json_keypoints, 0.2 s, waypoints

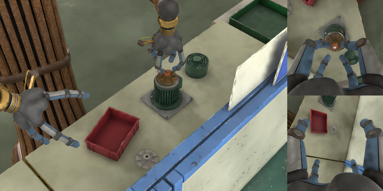R 576 28 378, 1 67 -74, 100 1 2, 195, tips 0 -110 179, 109 0 179, 0 109 179, -109 0 179. L 349 511 223, 0 0 -100, -82 -57 0, 55, tips 0 38 178, 36 0 178, 0 -36 178, -36 0 178. Camera 1394 -24 1356, -61 25 -75, 40 91 -3
{"right": {"points": [574.7, -52.5, 466.9, 468.4, 27.6, 375.8, 683.7, 29.3, 380.8], "thumb": [0.0, -109.6, 178.9], "index": [109.4, 0.0, 179.0], "middle": [0.0, 109.4, 179.0], "ring": [-109.4, 0.0, 179.0]}, "left": {"points": [349.5, 511.1, 342.8, 318.6, 489.9, 222.9, 380.0, 532.6, 222.8], "thumb": [0.0, 38.4, 178.1], "index": [35.9, 0.2, 177.8], "middle": [0.0, -36.0, 178.0], "ring": [-36.0, 0.1, 177.7]}}

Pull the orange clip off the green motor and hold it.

{"right": {"points": [575.1, -52.7, 466.5, 468.9, 27.5, 375.5, 684.2, 29.2, 380.6], "thumb": [0.0, -108.1, 178.9], "index": [108.4, 0.0, 179.0], "middle": [0.0, 108.4, 179.0], "ring": [-108.4, 0.0, 179.0]}, "left": {"points": [350.2, 511.1, 342.4, 317.7, 488.6, 222.4, 382.3, 533.5, 222.3], "thumb": [0.0, 38.4, 178.9], "index": [37.5, 0.2, 179.1], "middle": [0.0, -37.7, 179.0], "ring": [-38.0, 0.1, 178.8]}}
